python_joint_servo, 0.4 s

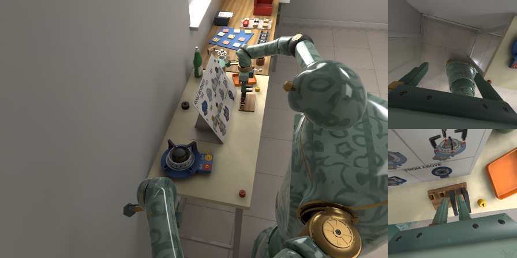R joints 69 82 -92 63 -99 72 135, 360 -668 88, -1 0 -100, 7 -100 0, 22. L joints 106 51 -95 114 130 -109 97, 448 226 288, 0 0 -100, 0 -100 0, 110. Torso joints 309. Base. Camera 233 536 1102, 22 -64 -74, -96 -25 -7
right.servo_j([1.205, 1.427, -1.604, 1.096, -1.726, 1.254, 2.348])
right.gripper.move(0.022)
left.servo_j([1.855, 0.896, -1.653, 1.984, 2.270, -1.896, 1.692])
left.gripper.move(0.110)
torso.move(0.309)
base.move(0.000, 0.000, 0.000)

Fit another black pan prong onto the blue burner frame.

right.servo_j([1.147, 1.379, -1.610, 1.032, -1.664, 1.186, 2.339])
